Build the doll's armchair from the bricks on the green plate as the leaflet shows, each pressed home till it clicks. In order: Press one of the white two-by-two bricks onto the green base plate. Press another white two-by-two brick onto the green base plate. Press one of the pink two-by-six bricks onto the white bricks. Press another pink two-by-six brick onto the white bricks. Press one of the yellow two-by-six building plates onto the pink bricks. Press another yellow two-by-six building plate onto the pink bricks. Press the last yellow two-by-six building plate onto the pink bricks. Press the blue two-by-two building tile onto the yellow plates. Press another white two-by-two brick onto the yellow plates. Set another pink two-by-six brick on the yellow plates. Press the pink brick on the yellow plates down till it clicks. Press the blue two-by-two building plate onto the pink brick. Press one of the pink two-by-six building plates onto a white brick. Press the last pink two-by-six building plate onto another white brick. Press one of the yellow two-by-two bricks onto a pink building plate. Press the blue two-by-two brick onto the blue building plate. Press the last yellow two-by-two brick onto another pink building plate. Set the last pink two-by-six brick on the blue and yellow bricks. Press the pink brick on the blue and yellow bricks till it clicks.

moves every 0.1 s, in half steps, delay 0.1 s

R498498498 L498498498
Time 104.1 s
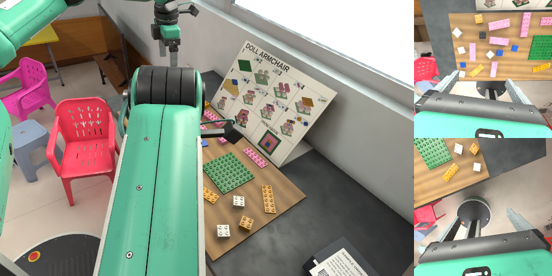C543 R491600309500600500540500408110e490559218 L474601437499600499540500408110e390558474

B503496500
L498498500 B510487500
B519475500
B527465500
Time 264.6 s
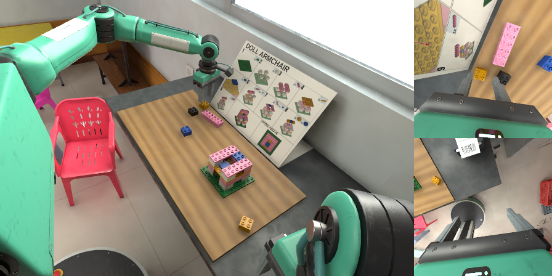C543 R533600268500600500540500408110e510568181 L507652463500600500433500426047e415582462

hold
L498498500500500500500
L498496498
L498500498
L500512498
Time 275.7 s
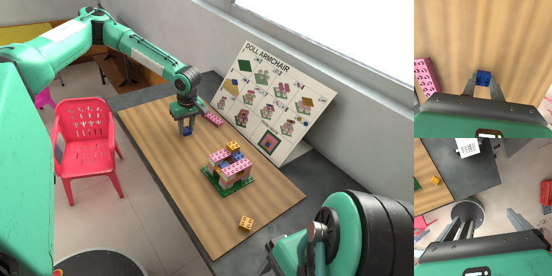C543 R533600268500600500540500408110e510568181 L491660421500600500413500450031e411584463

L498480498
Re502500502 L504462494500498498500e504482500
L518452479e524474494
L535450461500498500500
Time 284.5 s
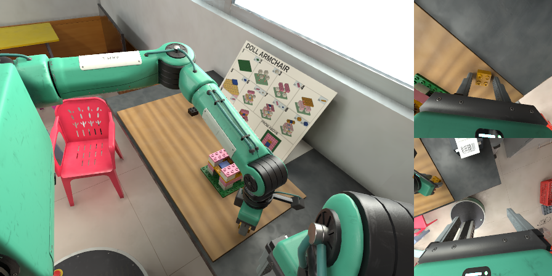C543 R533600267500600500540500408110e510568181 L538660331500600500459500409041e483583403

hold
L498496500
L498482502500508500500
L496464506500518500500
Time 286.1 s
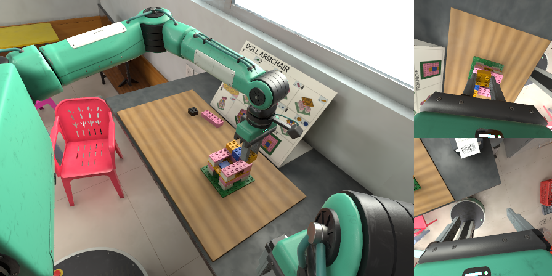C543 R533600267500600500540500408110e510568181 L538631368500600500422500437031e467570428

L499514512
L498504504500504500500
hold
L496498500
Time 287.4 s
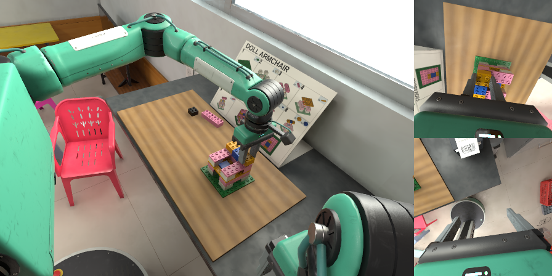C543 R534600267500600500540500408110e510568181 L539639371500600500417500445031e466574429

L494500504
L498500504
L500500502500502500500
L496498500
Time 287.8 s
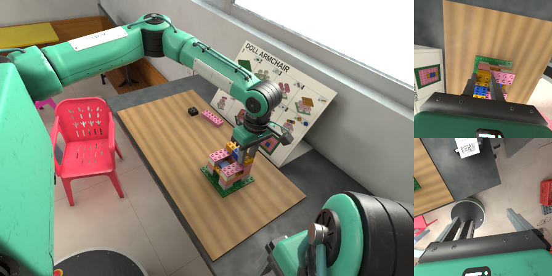C543 R533600267500600500540500408110e510568181 L539640372500600500417500445031e466575430

L494498498
L496500498
L500500500
L500500500
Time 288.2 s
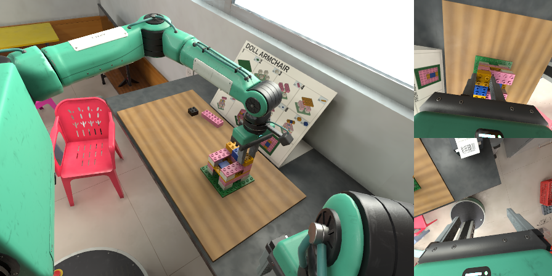C543 R534600267500600500540500408110e510568181 L538640372500600500416500445031e466575430

L498502500
L498510500
L498516500
L498520500
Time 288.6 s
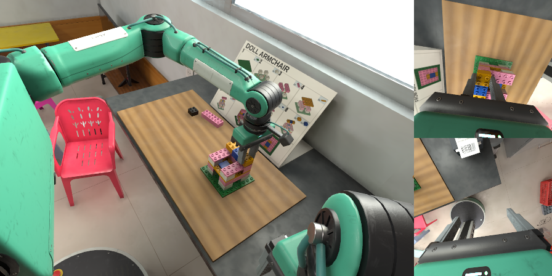C543 R533600267500600500540500408110e510568181 L538640372500600500416500445031e466575429

L498520500
L498522500
hold
hold
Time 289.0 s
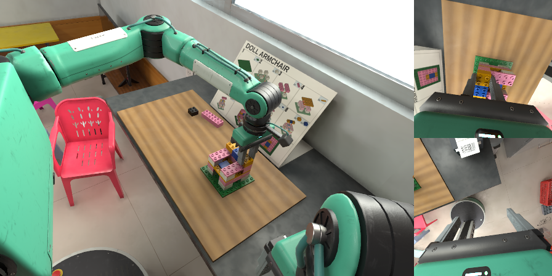C543 R533600267500600500540500408110e510568181 L538641372500600500416500445031e466576429

L498510500
L498502500500500500510e504496496
L498498500500500500509
hold
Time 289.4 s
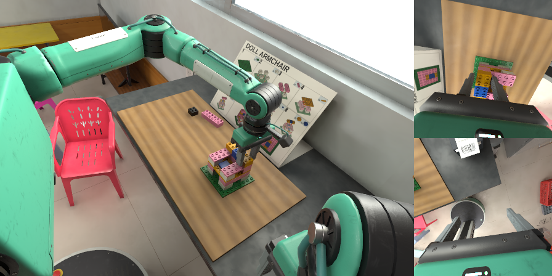C543 R534600267500600500540500408110e510568181 L539641372500600500416500445041e466575429

hold
L494492500
L496476502
L496458506500500500508
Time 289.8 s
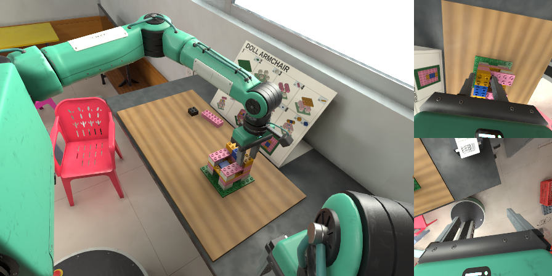C543 R533600267500600500540500408110e510568181 L538640372500600500416500445040e466575429

L490452525500498500500
L480458550500494500500
L472480578500492500500e453490546
L467500595500494500500e446502552
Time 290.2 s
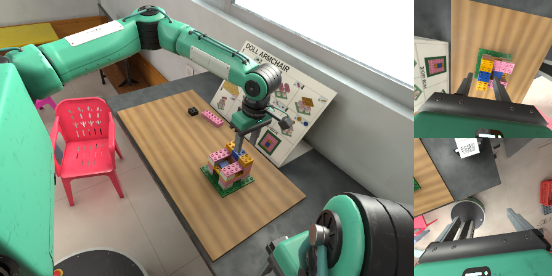C543 R533600267500600500540500408110e510568181 L536631379500600500418500443048e462571433

L466510601500494500500e442510553
L466514601500494500500e442510549
L466522599500494500500e443514545
L465532595500494500500e445520540
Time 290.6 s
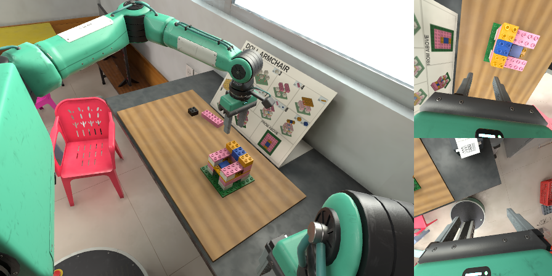C543 R533600267500600500540500408110e510568181 L529634401500600500421500439048e449572445

L467538595500494500500e447526536
L467538595500494500500e448524532
L467538595500494500500e450518528
L467538593500494500500
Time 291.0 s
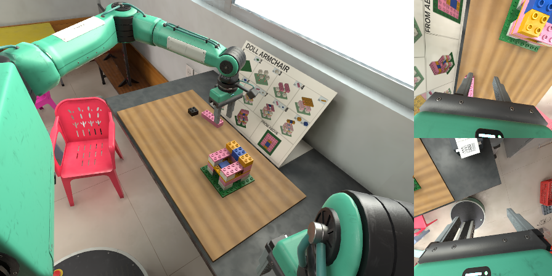C543 R533600267500600500540500408110e510568181 L522642421500600500423500436048e437576453

L471534587500494500500
L474530576500492500500
L480530556502492500500
L487528535502494500500
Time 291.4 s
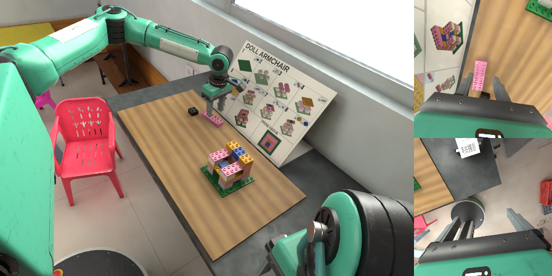C543 R533600268500600500540500408110e510568181 L516650439500600500427500432048e427580458

L493518517
hold
hold
hold
hold
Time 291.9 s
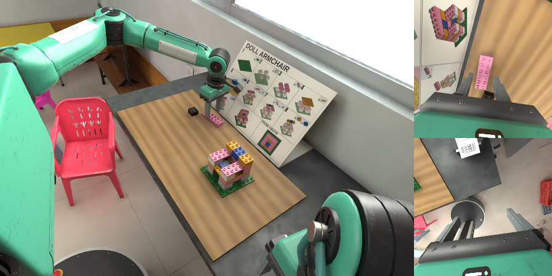C543 R533600268500600500540500408110e510568181 L515653443500600500428500430048e425582459

hold
L500498496
hold
hold
hold
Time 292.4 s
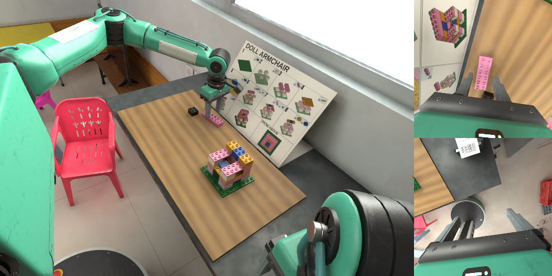C543 R533600268500600500540500408110e510568181 L516653442500600500428500430048e425582459

L498512500
L498526500
L498530500
L498524500e508502495
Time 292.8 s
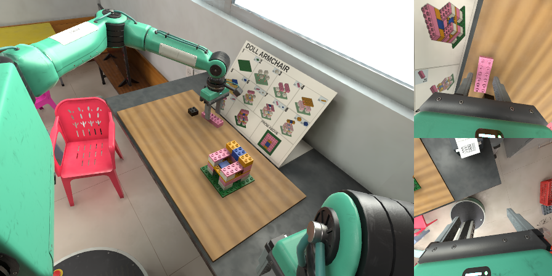C543 R533600268500600500540500408110e510568181 L516657442500600500428500430048e426584459

L498514500e508500497
L498504500
hold
hold
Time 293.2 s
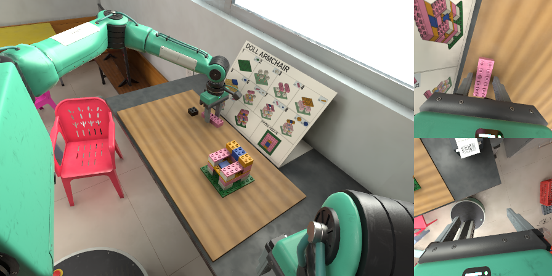C543 R533600267500600500540500408110e510568181 L516660442500600500428500430048e426584458

L498498500500500500460
L498498500500500500460
L498498498500500500460
L498500498500500500490
L498490500500500500490
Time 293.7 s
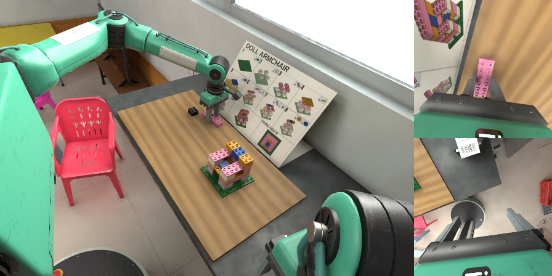C543 R533600268500600500540500408110e510568181 L516660442500600500428500430031e426584458

L498472500500500500490
L499452492
L503442482500504500500
L509440459500506500500
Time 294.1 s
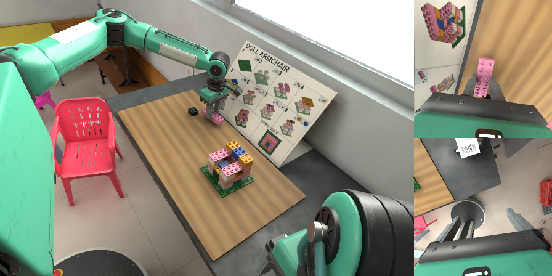C543 R533600268500600500540500408110e510568181 L516655442500600500428500430031e426582459

L519446430500506500500e531474486
L523452414500506500500e546474478
L525452408500506500500e548478476
L525450406500506500500e554482472
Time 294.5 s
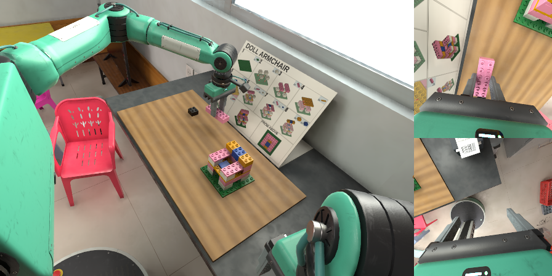C543 R533600268500600500540500408110e510568181 L520643429500600500425500434031e431577456

L523452408500508500500e556476468
L525458408500508500500
L527466404498506500500
L526478402498506500500
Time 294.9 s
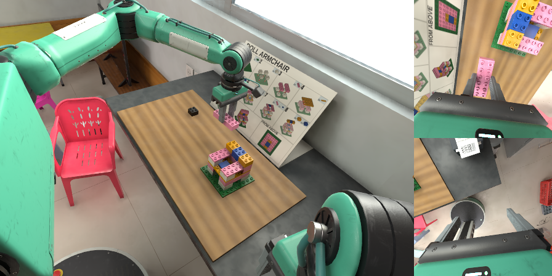C543 R533600267500600500540500408110e510568181 L525633409500600501422500438031e442572449

L526486400500506500500e564492451
L525494406500506500500e558492451
L520498420500506498500e553496454
L514508443500506498500e536502467
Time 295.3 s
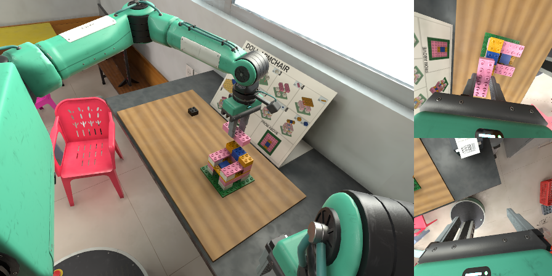C543 R534600267500600500540500408110e510568181 L532630387499600500419500441031e455570440

L507518465500506498500
L503518484498504500500
L500508496498502500500
hold
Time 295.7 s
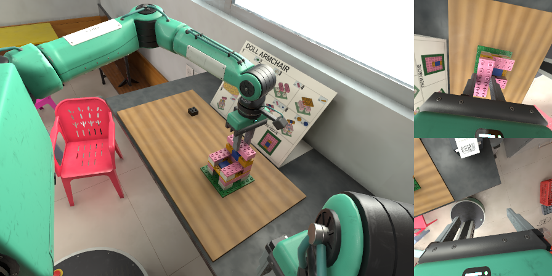C543 R533600267500600500540500408110e510568181 L534633378500600500417500445031e461571435

hold
hold
hold
L496498502
L496498504
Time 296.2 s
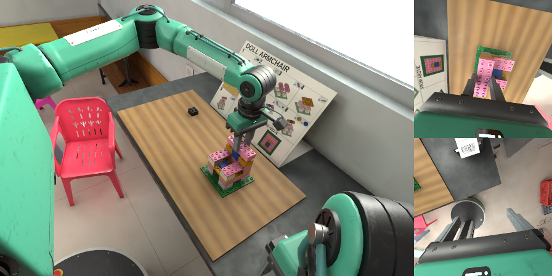C543 R533600267500600500540500408110e510568181 L534633378500600500417500445031e461571435

hold
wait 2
L496500500
L496502500
L496506500
